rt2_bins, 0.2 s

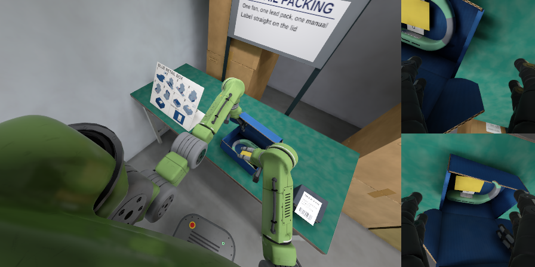R 467 -64 184, 44 8 -89, 0 100 8, 126, tips 18 -74 147, 18 74 147, -18 74 147, -18 -74 147. L 635 110 164, 15 -10 -98, 1 100 -10, 126, tips 19 74 146, 18 -74 146, -18 -74 146, -18 74 146. Base. Camera 98 32 789, 52 26 -81, 44 -90 0

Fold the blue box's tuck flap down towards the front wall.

0 128 128 128 128 128 128 0 128 128 128 128 128 128 128 128 128 128 128 128 121 123 123 128 128 128 0 128 128 128 128 128 128 128 128 128 128 128 128 128 128 128
